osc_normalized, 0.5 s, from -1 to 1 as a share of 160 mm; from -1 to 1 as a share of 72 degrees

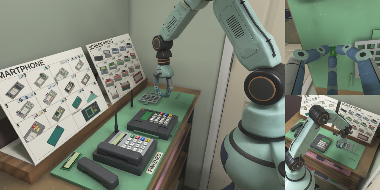R 361 -222 86, -15 10 -98, 75 -64 -17, 14, tips 0 -15 147, 13 8 147, -13 7 147. Base. Camera 159 755 526, 29 -86 -41, -95 -32 2

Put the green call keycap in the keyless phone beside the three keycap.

[0.054, 0.719, -0.040, 0.063, 0.068, 0.057, 1.00, 0.000, 0.000, 0.000, 0.007, -0.003, 0.000, 0.000, 0.000, 0.000, 0.000, 0.000, 0.000]
